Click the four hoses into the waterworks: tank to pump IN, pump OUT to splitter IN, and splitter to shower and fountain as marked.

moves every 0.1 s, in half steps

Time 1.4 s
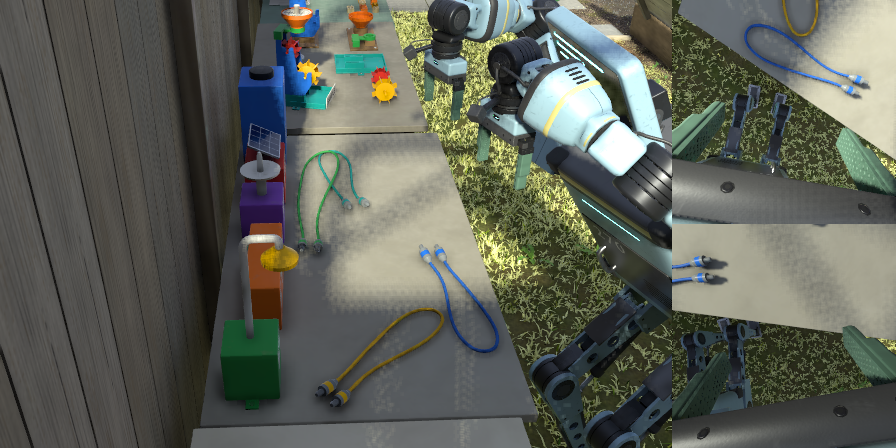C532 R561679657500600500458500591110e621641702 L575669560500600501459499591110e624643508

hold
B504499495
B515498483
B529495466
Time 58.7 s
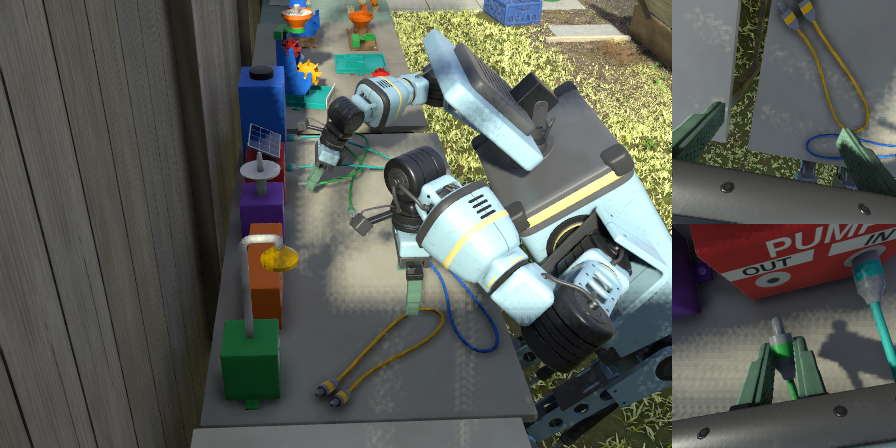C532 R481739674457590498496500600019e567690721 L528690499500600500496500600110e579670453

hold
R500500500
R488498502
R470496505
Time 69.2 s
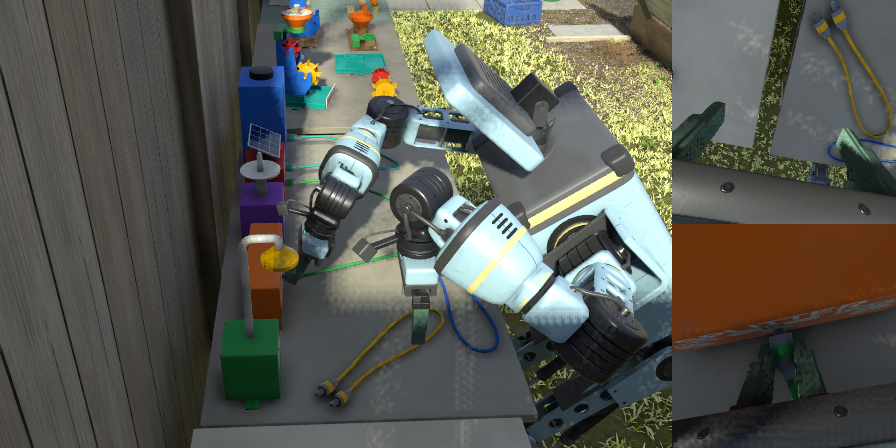C532 R475739575455589497495500600019e526683647 L529690482500600501496499600110e589671449

R472502509500502504500
R466502511500502506500
R465502513500502508500
R465502513
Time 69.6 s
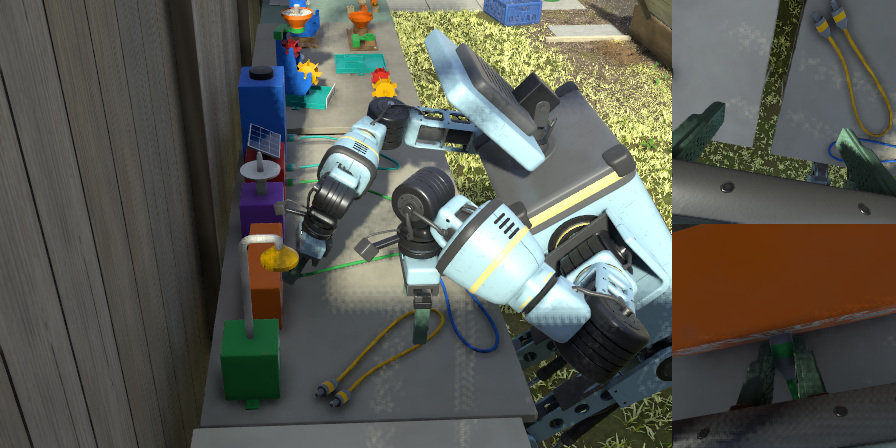C532 R473738574455589497494501600019e526684647 L530690482500600501496499600110e589671448

hold
hold
R476502507502504504500
R486504503502504502500
R494504500500502500500
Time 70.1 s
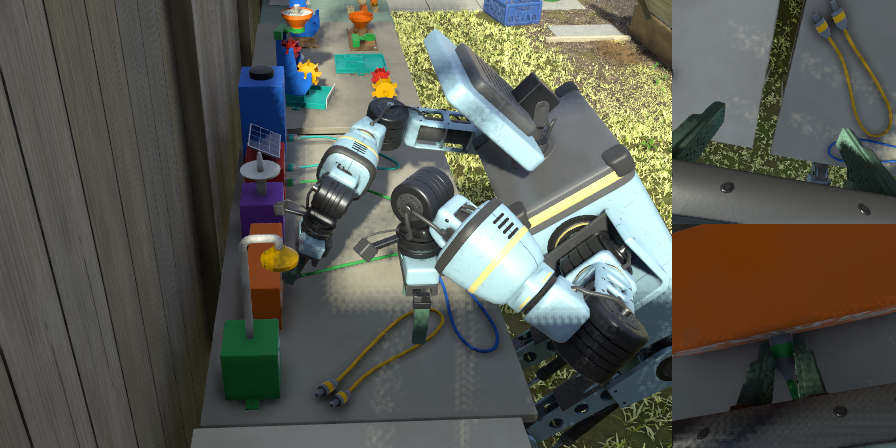C532 R473738574456590498495500600019e526684647 L529690482500600501496499600110e589671449

R500504498e500496498
R502504498500500500500e500492494
Re500496496
R502504500500500498500
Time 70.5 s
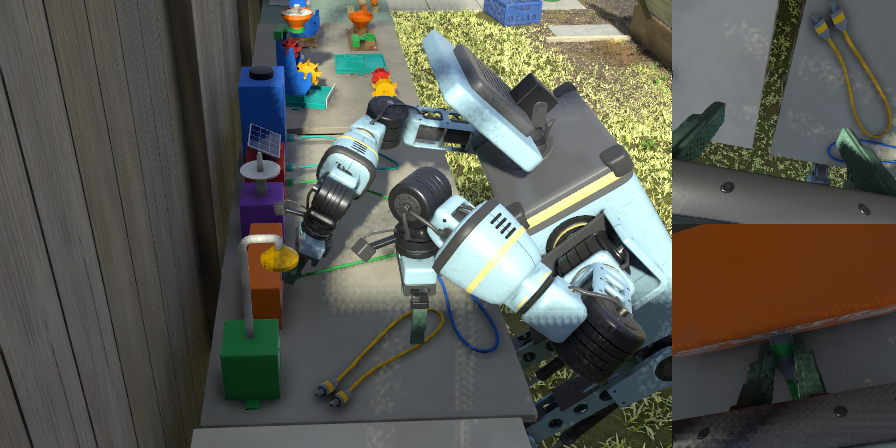C532 R473738574456590498495500600019e526682646 L529690482500600501496499600110e589671449

hold
R502504498500500498513 L498504502500498502460
L486518509500490508460e494512498
R502498500 L467536521497480514460e484526497
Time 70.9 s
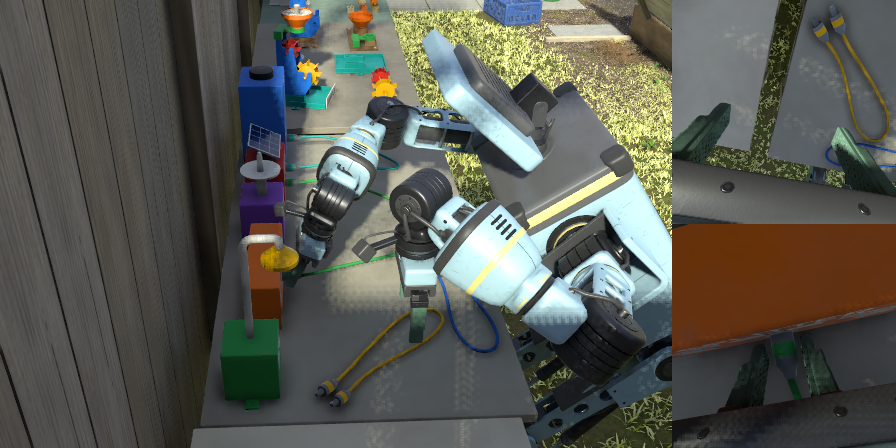C532 R474739574456590498495500600032e526683646 L528691482498600501494499600100e589672448

R512476506 L449558534495468522460e472538499
R525452515 L434574543495458528460
R536436544 L432580547493454530468
R541436576 L432580545489456528500
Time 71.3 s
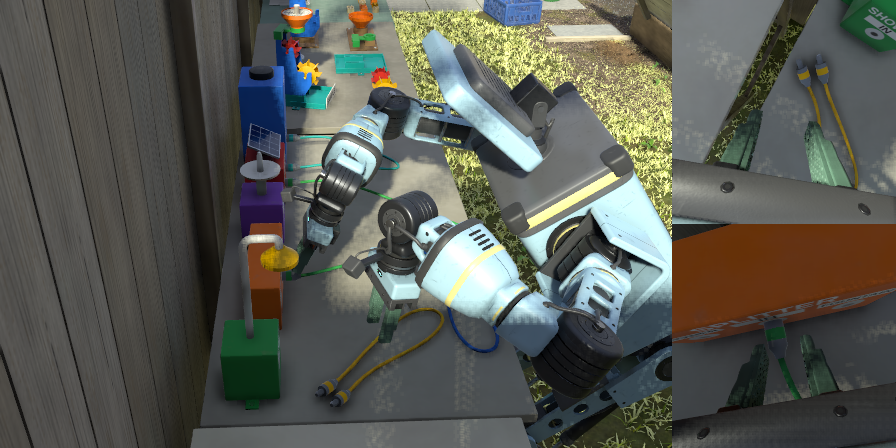C532 R479730579456590498495500600032e528677653 L515707491480598492464500593035e582678449

R538450602 L432578545487456527500
R533466613e529476613 L434580543485454527500
R531472617e539478614 L440586536483454525500
R531472617 L453590528481458523500e430502549
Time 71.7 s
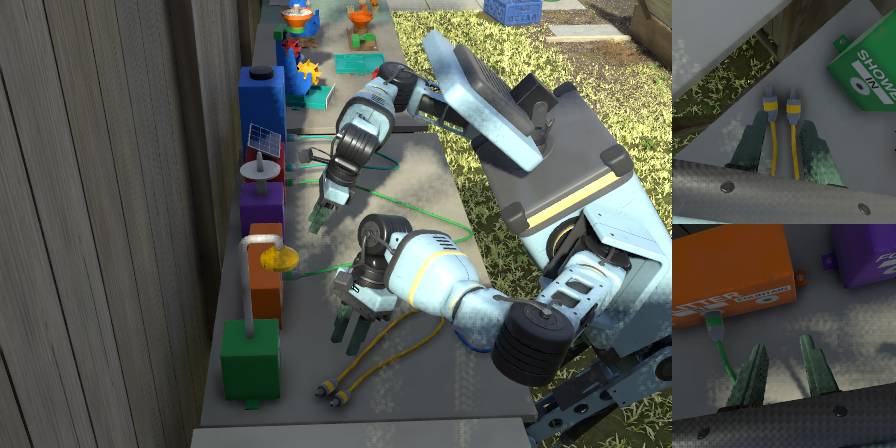C532 R487721602456590497495501600032e534671677 L500725500468590471434500575032e567680457

R531472617 L473576515485472515500e450502538
R531470617 L490554506494486508500
R531470615 L498528500
R531472615 L500510498
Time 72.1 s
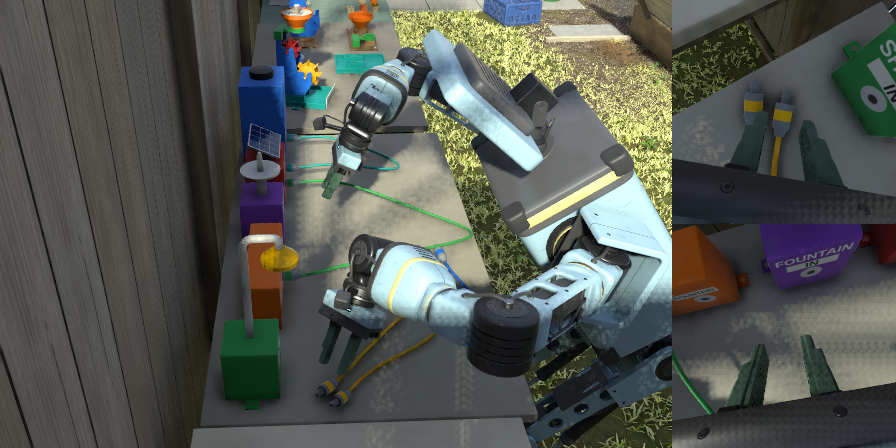C532 R494714628456590497495501600032e547672700 L497738502466586461424500565032e560682462

R531472617 L500500500498500500500
R531472617
R531472617
R529474611
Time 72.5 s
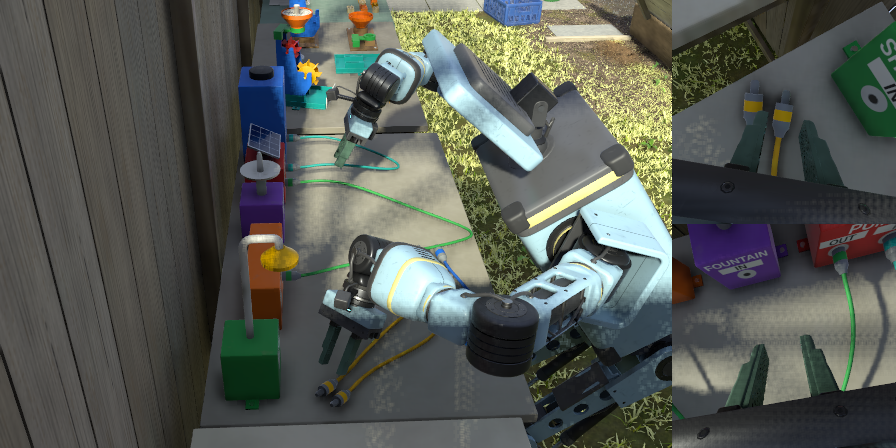C532 R501708654456590497495501600032e565678718 L497738503466585460424500565032e560682462

R524478589
R516484559
R507494528
R502498508
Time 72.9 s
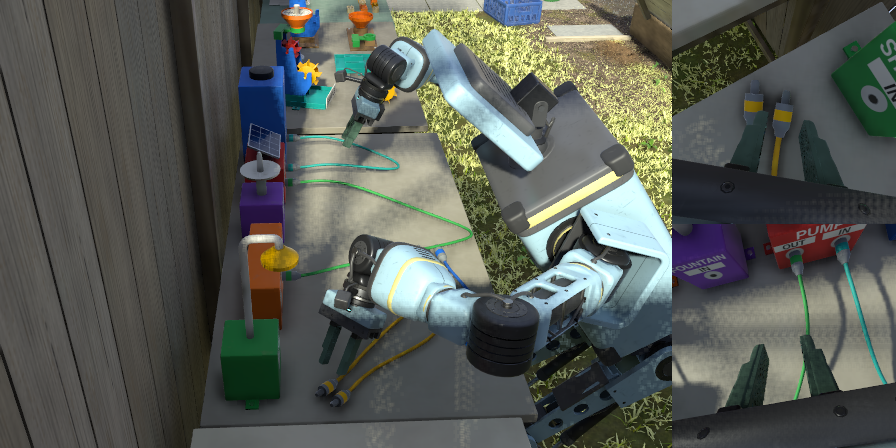C532 R505705668456590497495501600032e575682725 L497738502466585460424500565032e560682462

hold
hold
L488520494496496504500
L478540489492492508500
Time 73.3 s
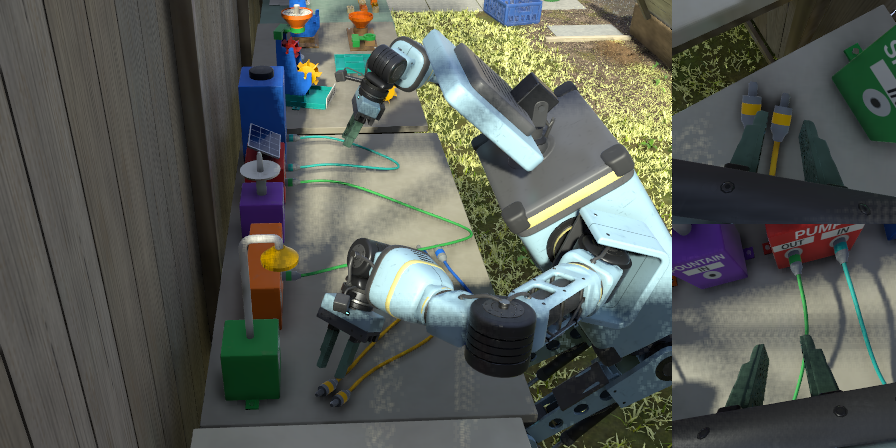C532 R505705668456590497495501600032e575681725 L495741502465584458423500564032e559682462

R498502500 L484546493494494506500
L494542498
L500532500
L500522500
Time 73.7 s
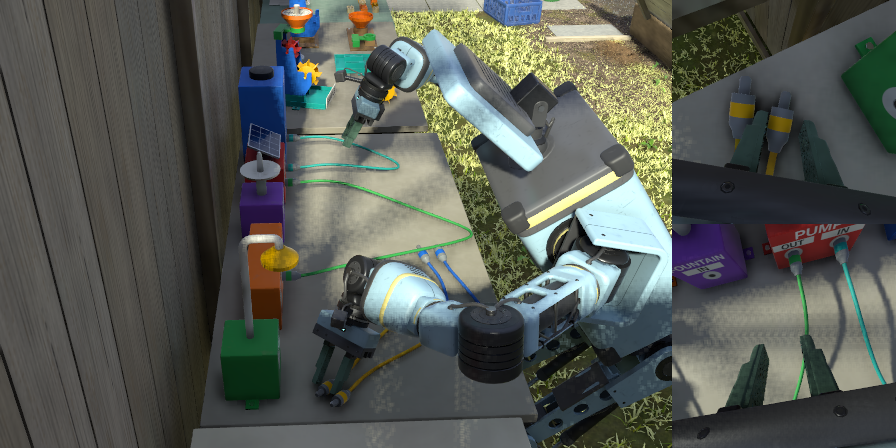C532 R505705668457590497495501600032e575682724 L494749501464582455422500562032e557687464

hold
L500504500
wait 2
L500504500500500500468
hold
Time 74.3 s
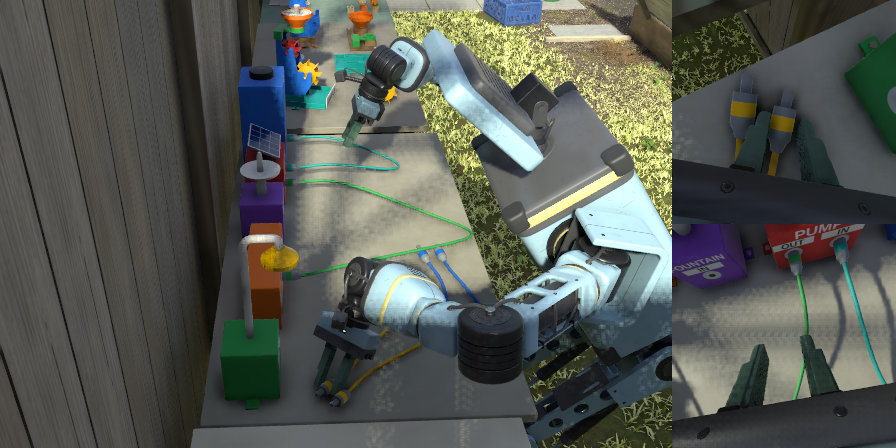C532 R505705668456590497495501600032e575682724 L494750501465582455422501562021e557687464

hold
L498504500502500500500
L498492500
Re500500500 L500472500e506482498
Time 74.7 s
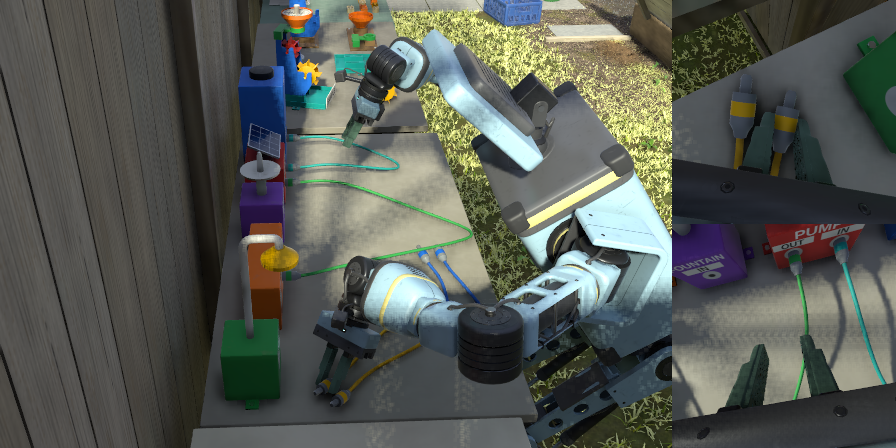C532 R505705668457590497495501600032e575682725 L494749501465582455422501562019e557687464

L502442508502508500500e512470495
L503414522504524498500e520460491
L498418548504536494500
L491448582504542492500
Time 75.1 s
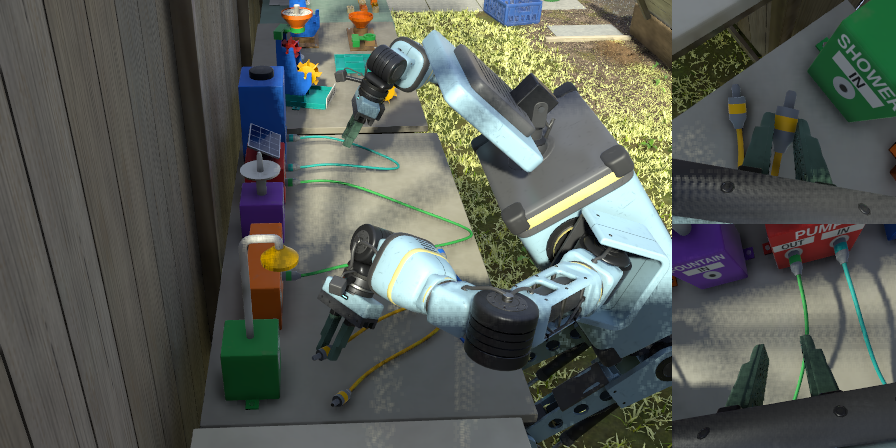C532 R505705668456590497495501600032e575682724 L494732509459584465436500577019e559679463

L485480607504546492500
L485498615504546494500e460488546
L487506616504546494500e460492548
L487506616504546492500e458496556
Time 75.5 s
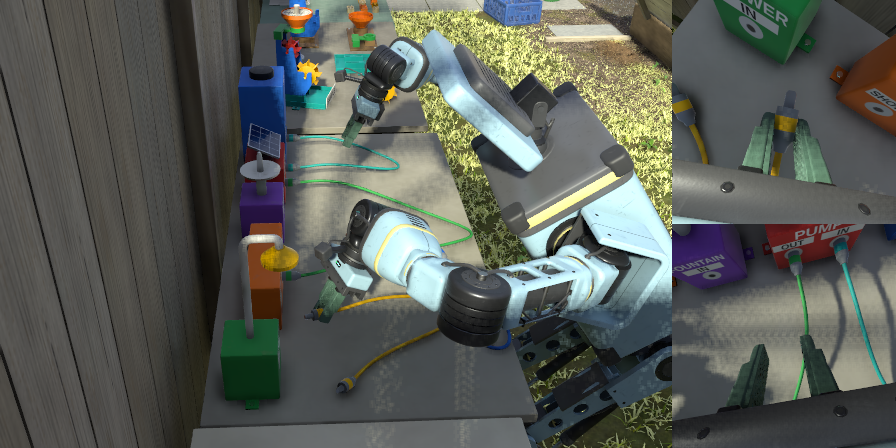C532 R505705668457590497495501600032e575682724 L491732534454587483466500594019e551677473

L485514613502544492500e458506556
L483522611502544492500e457514560
L484532585502536494500e468514549
L486540547502518496500
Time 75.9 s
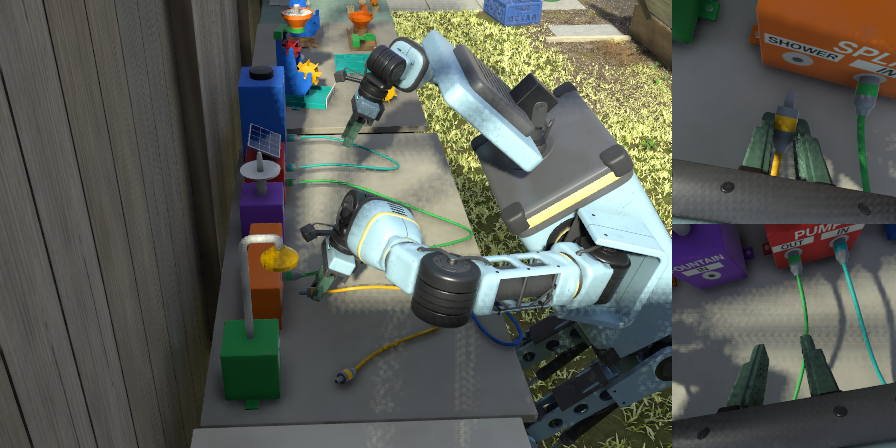C532 R505705668457590497495501600032e575682724 L487737555456590497495500600019e542679486

L489532518
L496516504
hold
hold
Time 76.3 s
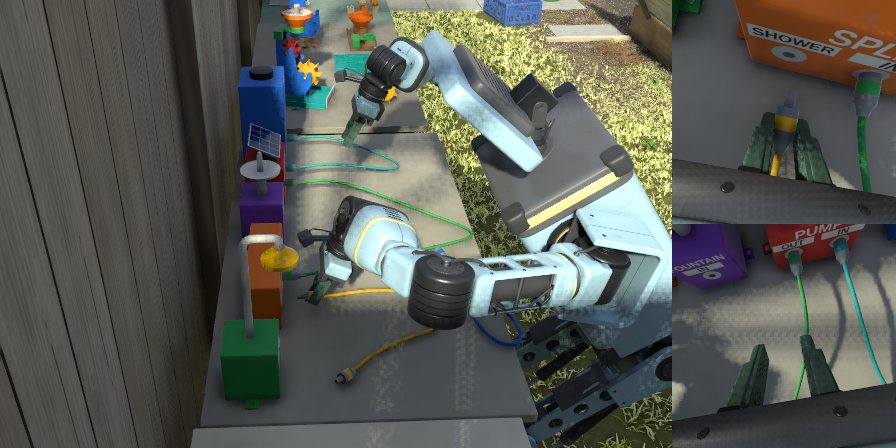C532 R505705668457590497495501600032e575682724 L486741557457590498495500600019e541681488

hold
L478498489500500498500
L461496482
L465498487500500498500
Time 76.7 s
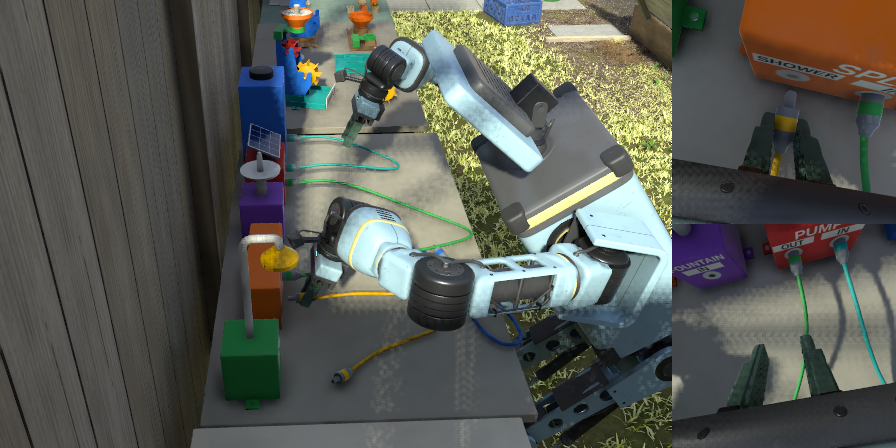C532 R505705668457590497495501600032e575682724 L481740554458591498495500600019e540682488

L474500497
L478500499
L478500499500500502500
L478500497
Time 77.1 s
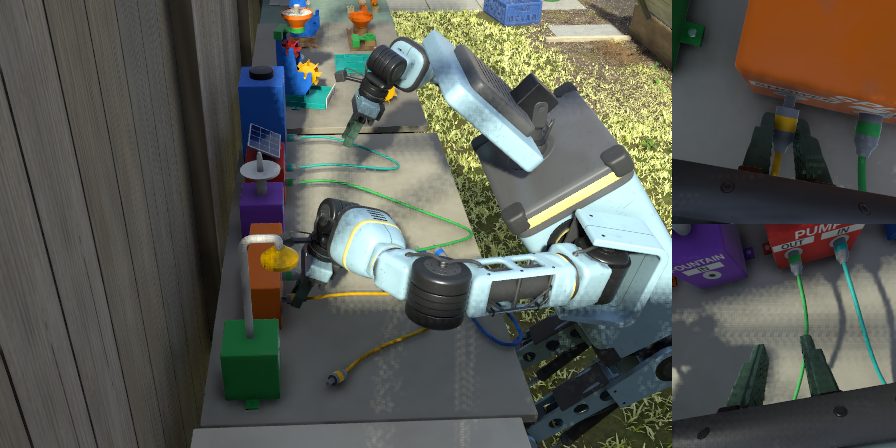C532 R505705668456590497495501600032e575682724 L477740554458591498495500600019e540683489

L474500497500500504500
L472498497500500506500
L468498495
L462498492502500508500
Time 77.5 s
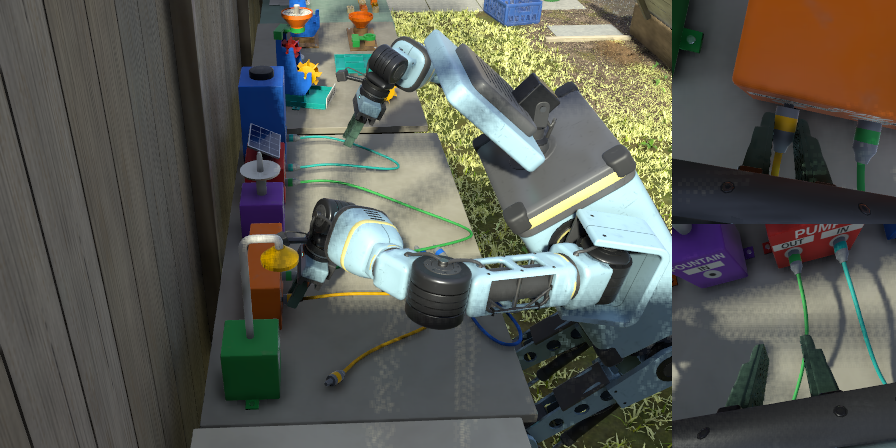C532 R506704668456590497495501600032e575682724 L475740553458591498496500600019e539684490

L458498492
L464498492500498510500e500494502
hold
hold
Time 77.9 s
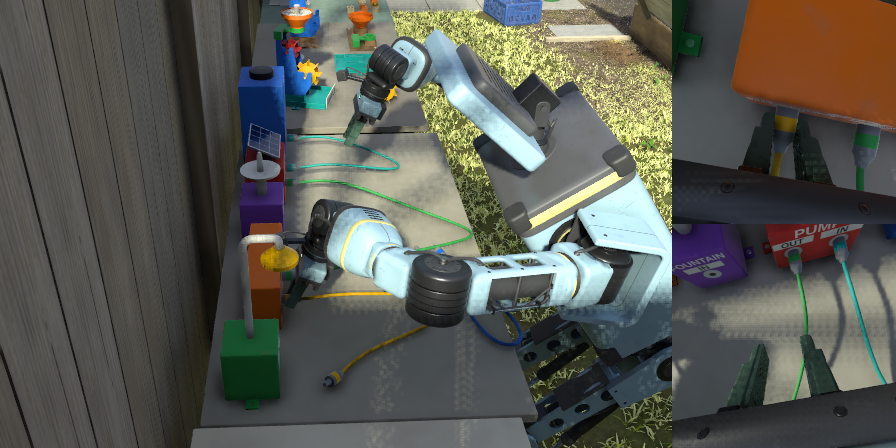C532 R506704668456590497495501600032e575682724 L474740553458591498496500600019e539683490

L476498497500500506500
L488500499500500504500
L498500502500500500500
L504500504
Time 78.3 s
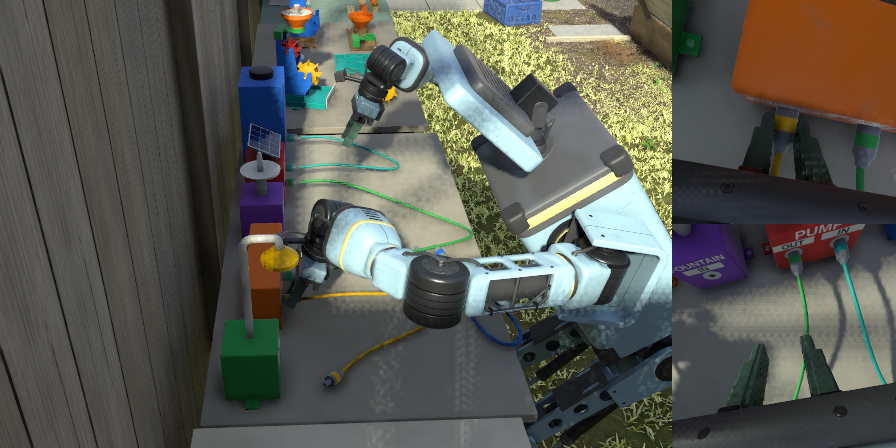C532 R505705668457590497495501600032e575682724 L474740553458591498495500600019e539683490

L506500504500500498500
hold
hold
L502500500500500500500
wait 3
L500500500
hold
hold
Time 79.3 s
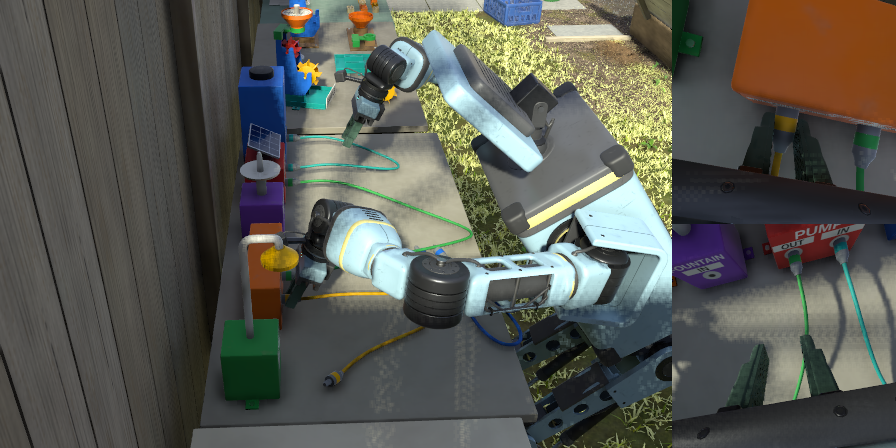C532 R505705668457590497495501600032e575682724 L474740553458591498495500600019e539683490

hold
L500500500500500500513
hold
hold
hold
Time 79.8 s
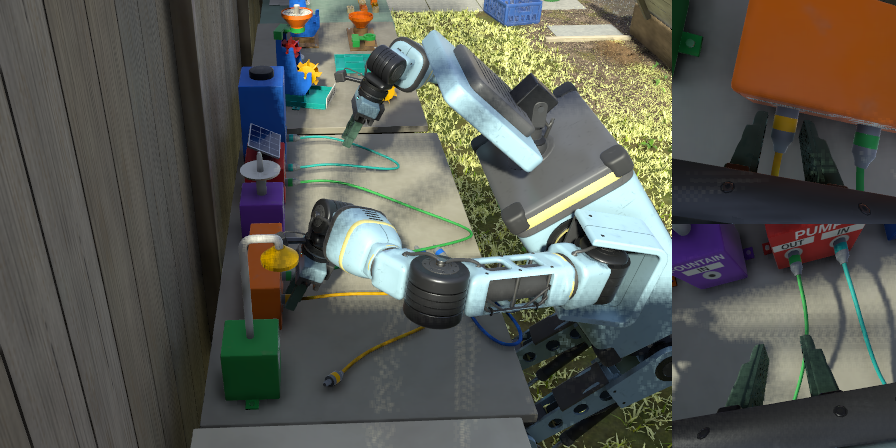C532 R505705668457590497495501600032e575682724 L474740553458591498495500600032e539683490

hold
L510486498500500498500
L524464497
L539450478500486502500
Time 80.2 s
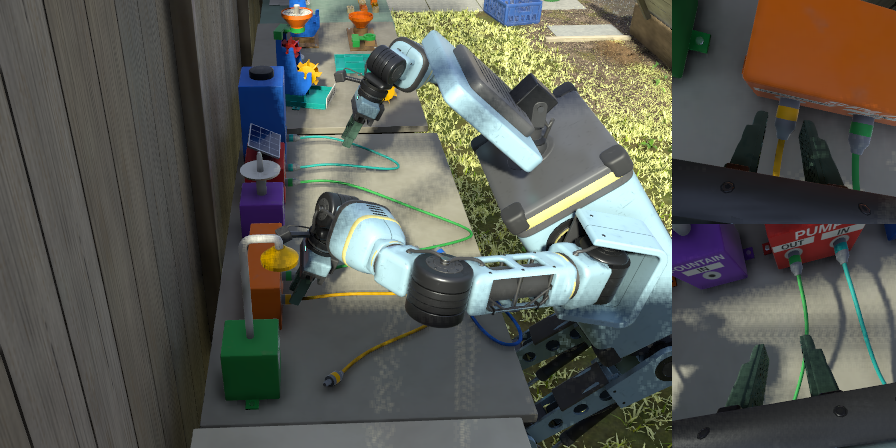C532 R505705668457590497495501600032e575682724 L478735553458591497494500600032e540681489

L548450446500466504500
L548464416500452506500e536472449
L544484402498444506500e538480448
L542496396496440506500e536490451
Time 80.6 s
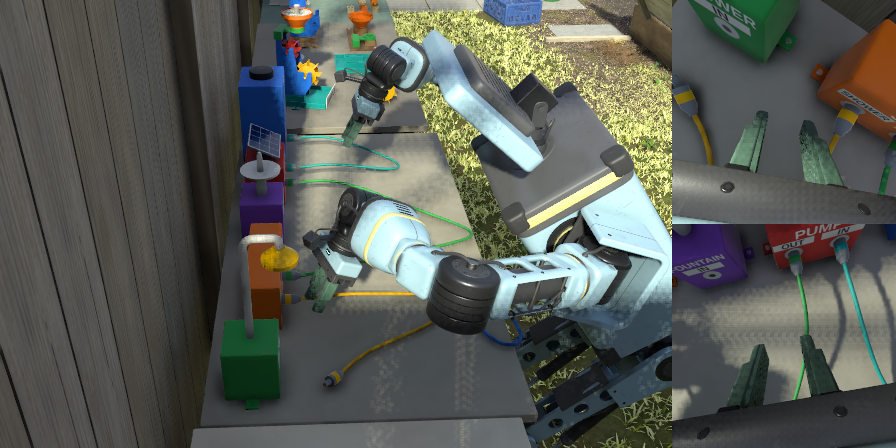C532 R505705668457590497495501600032e575682724 L487729537457589484463500593032e547676478

L542498394496440506500e536496453
L542508396496440506500e534502457
L542528402494440506500
L531540429494454504500
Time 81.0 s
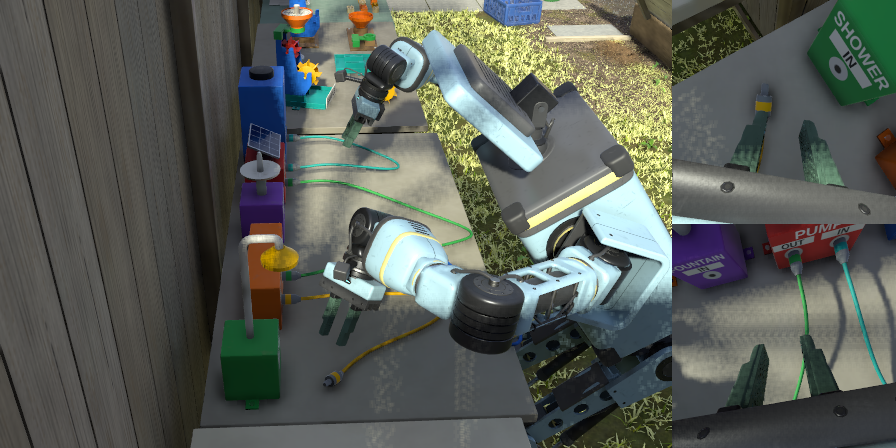C532 R505705668456590497495501600032e575682724 L497731514466586463426499567032e555677469

L513546465496474502500
L504536488498490500500
hold
hold
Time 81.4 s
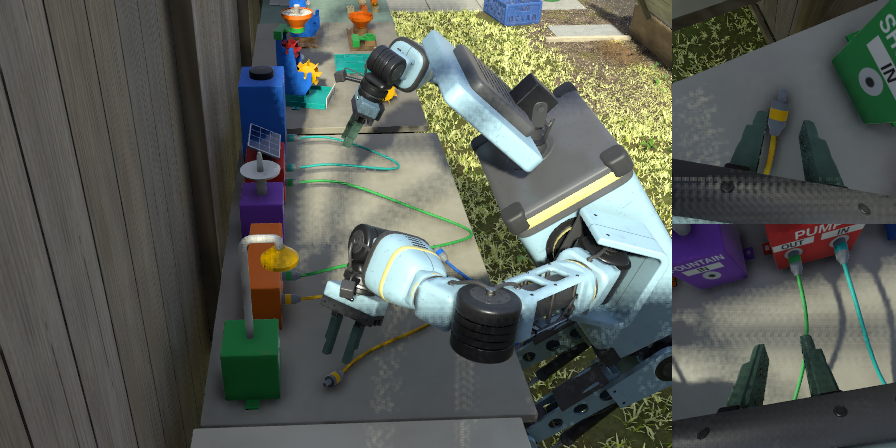C532 R505705668457590497495501600032e575682724 L499738509470585457418500558032e555680468

hold
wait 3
L498500502
hold
L500502500
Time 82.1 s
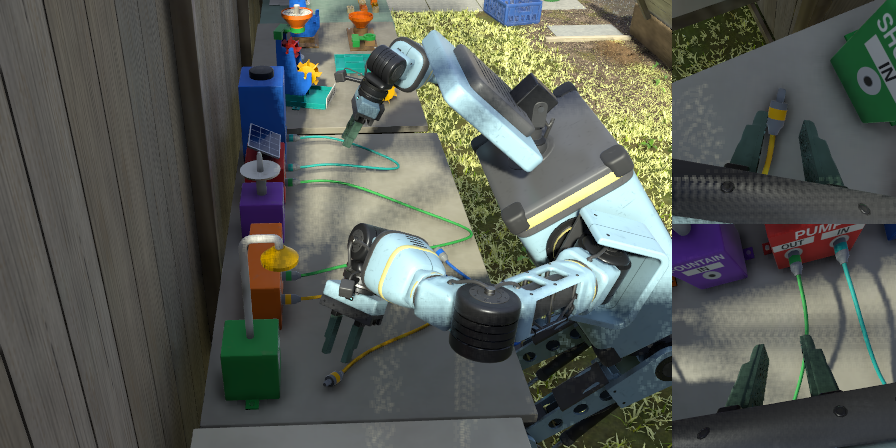C532 R505705668457590497495501600032e575682724 L498738510470585457419500558032e554680468

hold
L500504496498498502500
L495522484488498509500
L491540476477498515500
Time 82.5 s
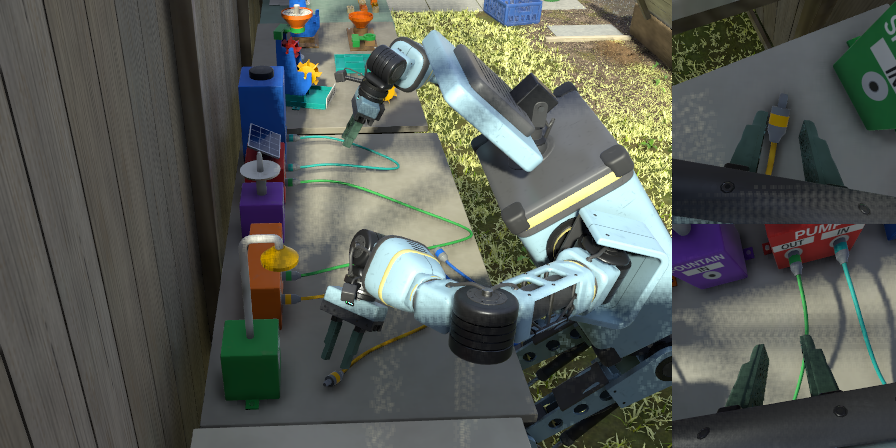C532 R505705668457590497495501600032e575682724 L498741507466581452418500557032e554681468

L493544484484498511500e488512509
L498538496
L500528500
L500522500
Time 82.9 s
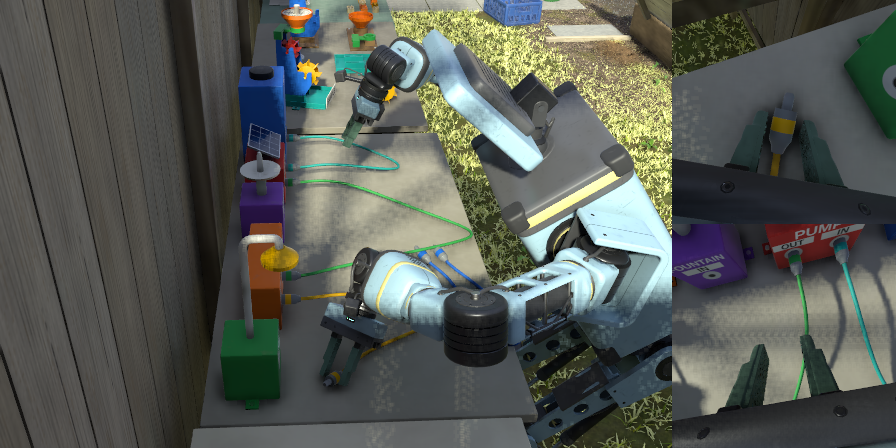C532 R505705668457590497495501600032e575682724 L497749506464577447417500556032e552684470

L500512500
hold
hold
L500506500502500500468
hold
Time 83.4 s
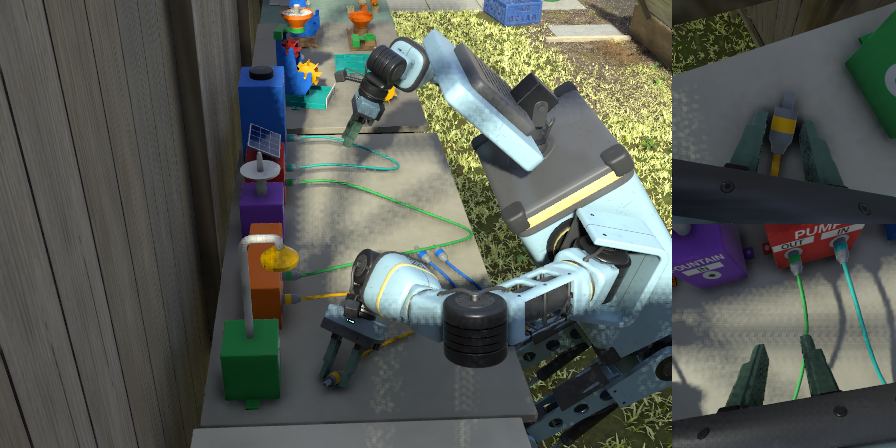C532 R505705668456590497495501600032e575682724 L498749506464577447417500556026e552685470

hold
L496504502502500500500
L496500502
L498480502
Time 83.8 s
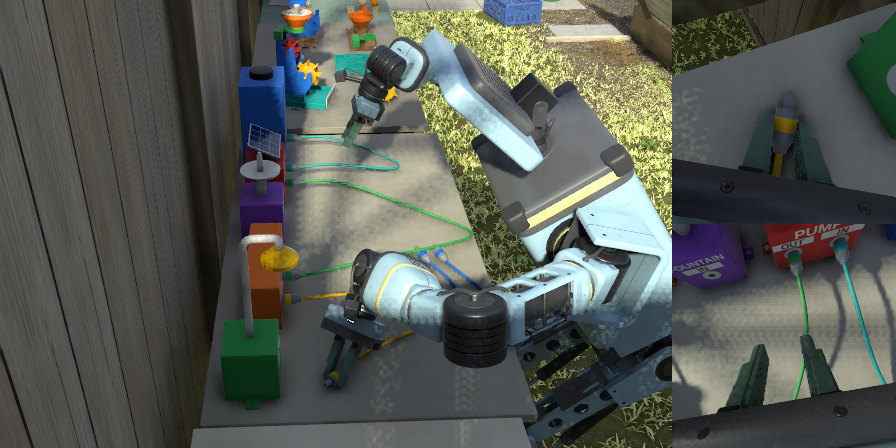C532 R505705668457590497495501600032e575682725 L497749506464577447417500556019e552685470

L502458502502506500500
L504448504504526496500
L502452506508544492500e546478460
L498456508510556488500e554478456
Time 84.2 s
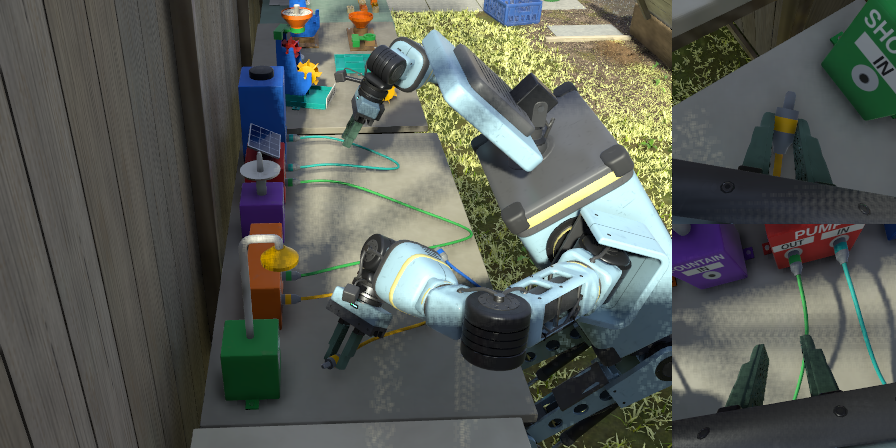C532 R505705668457590497495501600032e575682725 L498738507456581460433500574019e558681464

L496462512511560486500
L485474513509560486500
L475490515507562486500
L473510515505562484500
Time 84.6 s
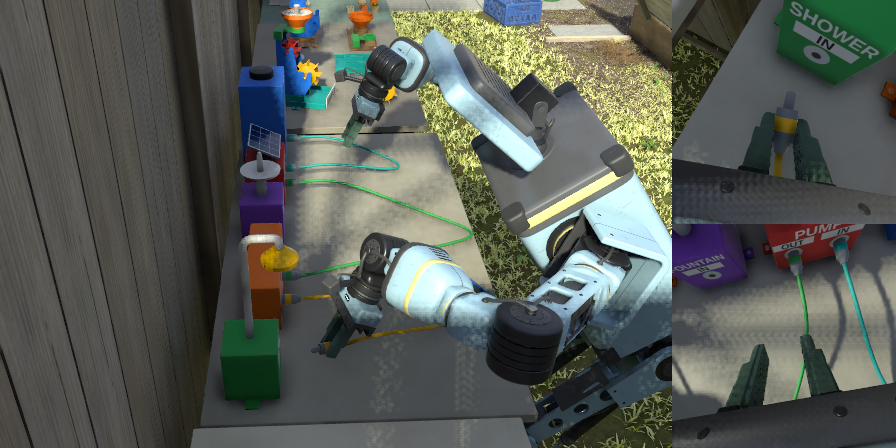C532 R505705668457590497495501600032e575682724 L494734510453587487474500596019e567680457

L472524511503556486500e504512494
L470532507500534492500e492508504
L474532503500514498500
L484518501
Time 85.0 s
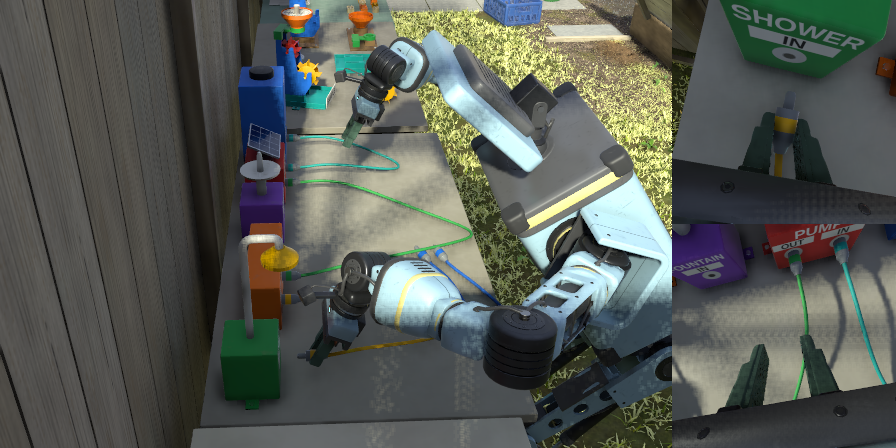C532 R505705668457590497495501600032e575682724 L488741511456590498495500600019e566683457

hold
hold
hold
L500500500500500498500
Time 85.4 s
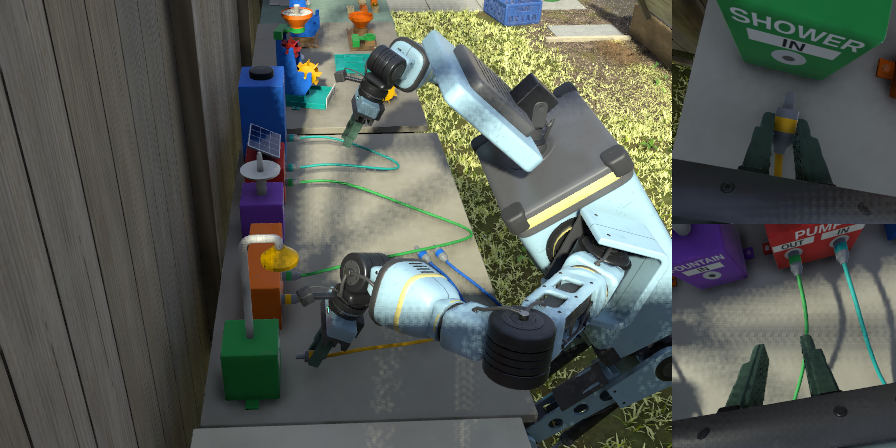C532 R505705668457590497495501600032e575682724 L488741511456590498495500600019e565683457

hold
L488500496500500498500
L471498487500500496500
L467498487500500494500
